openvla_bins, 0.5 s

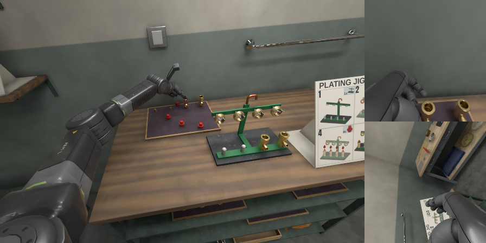R 410 -83 30, 15 -69 71, 92 36 15, 96, tips 15 -12 123, 21 106 124, 4 106 125, -13 107 122, -28 104 102. L 8 -143 823, 69 43 59, 30 57 -77, 30, tips 15 -15 124, 15 -78 125, 6 -43 74, -10 -40 66, -22 -39 60. Base. Head 33 32. Camera 1317, -6 -79 -61

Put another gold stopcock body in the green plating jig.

128 128 128 128 128 128 255 128 128 128 128 128 128 128 128 128 128 128 128 128 128 128 128 129 130 128 128 128 81 128 128 128 128 128 128 128 128 128 128 128 128 128 128 128 128 128 128 128 128
